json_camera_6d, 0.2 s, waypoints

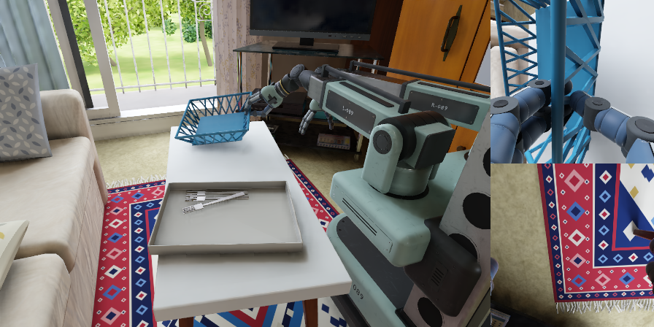R 323 -158 1406, 0 86 51, -95 15 -26, 126, tips 0 -75 146, 12 74 147, -12 74 147. L 17 -201 1227, -73 44 52, 67 59 45, 0, tips 0 6 143, 12 -8 147, -12 -7 147. Camera 991, 0 -86 -51
{"right": {"position": [0.323, -0.158, 1.406], "rotation": [0.305, 0.484, -0.820, -0.952, 0.152, -0.265], "gripper": 0.126, "thumb": [0.000, -0.075, 0.146], "index": [0.012, 0.074, 0.147], "middle": [-0.012, 0.074, 0.147]}, "left": {"position": [0.017, -0.201, 1.227], "rotation": [0.102, -0.678, 0.728, 0.672, 0.587, 0.452], "gripper": 0.000, "thumb": [0.000, 0.006, 0.143], "index": [0.012, -0.008, 0.147], "middle": [-0.012, -0.007, 0.147]}}

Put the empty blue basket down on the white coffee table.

{"right": {"position": [0.323, -0.158, 1.406], "rotation": [0.305, 0.484, -0.820, -0.952, 0.153, -0.264], "gripper": 0.126, "thumb": [0.000, -0.075, 0.146], "index": [0.012, 0.074, 0.147], "middle": [-0.012, 0.074, 0.147]}, "left": {"position": [0.020, -0.159, 1.254], "rotation": [0.141, -0.670, 0.729, 0.575, 0.655, 0.491], "gripper": 0.000, "thumb": [0.000, -0.020, 0.127], "index": [0.012, 0.021, 0.129], "middle": [-0.012, 0.019, 0.130]}}
